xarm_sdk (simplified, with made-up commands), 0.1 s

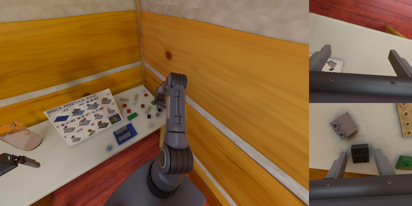R 457 -518 765, 0 0 -100, 100 5 0, 51. L 441 298 1032, 0 0 -100, 0 100 0, 110. Base. Camera 31 -55 1524, 50 -46 -73, -68 -74 0
right.set_servo_cartesian([456.9, -517.8, 764.7, -179.9, -0.3, 92.9])
right.set_gripper_position(396)
left.set_servo_cartesian([441.1, 298.0, 1031.5, 179.9, -0.1, 180.0])
left.set_gripper_position(850)
base.move(0.0, 0.0, 0.0)

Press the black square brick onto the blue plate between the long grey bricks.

right.set_servo_cartesian([456.8, -517.3, 760.0, -179.9, -0.2, 93.0])
left.set_servo_cartesian([441.1, 298.0, 1031.5, 180.0, -0.1, 180.0])
base.move(0.0, 0.2, 0.0)
